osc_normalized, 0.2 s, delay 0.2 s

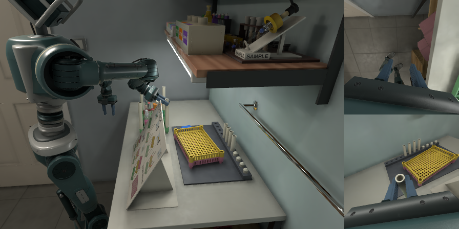R 548 -69 199, 61 -61 -50, -71 -71 0, 19. L 331 270 62, 0 0 -100, 70 -71 0, 46. Base. Camera -89 -990 670, 53 73 -44, 81 -59 0

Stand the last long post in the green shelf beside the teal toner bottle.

[0.000, 0.001, -0.064, 0.000, 0.000, 0.000, 1.00, 0.000, 0.000, 0.000, 0.000, 0.000, 0.000, 0.17, 0.000, 0.000, 0.000]
